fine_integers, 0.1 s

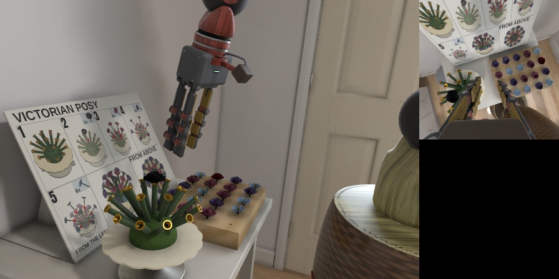R 490 20 223, 22 -13 -97, -48 -88 0, 40. Base. Camera 368 641 390, 11 -96 -25, -99 -14 7
48995,1968,22301,29534,-7560,3849,4028,0,0,0

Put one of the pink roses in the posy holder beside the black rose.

48756,-1129,17740,28919,-9184,3883,4028,0,24,3
